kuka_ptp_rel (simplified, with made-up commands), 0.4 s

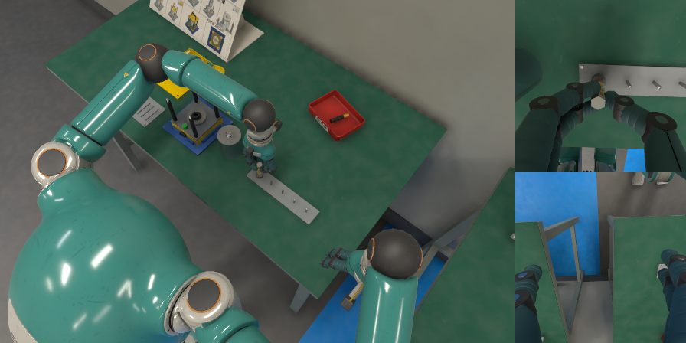R joints 115 127 -55 119 122 -108 -61, 322 -427 203, 1 1 -100, 0 100 1, 126, tips 0 -75 146, 12 74 147, -12 74 147. L joints 132 35 -78 94 -77 90 -4, 453 -57 69, -1 0 -100, -3 -100 0, 2, tips 0 11 145, 12 -8 146, -12 -8 146. Torso joints 321. Base. Camera 97 -376 968, 33 31 -89, 65 -76 -2

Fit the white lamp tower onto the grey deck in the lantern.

L: PTP_REL {A1 3.85, A2 1.13, A3 3.06, A4 -2.27, A5 3.99, A6 4.59, A7 -1.33}
L: GRIP(0.0)
L: SET_thumb({thumb_x 0.0, thumb_y -0.5, thumb_z -1.0})
L: SET_index({index_x 0.0, index_y 1.4, index_z -0.9})
L: SET_middle({middle_x 0.0, middle_y 2.0, middle_z -0.9})
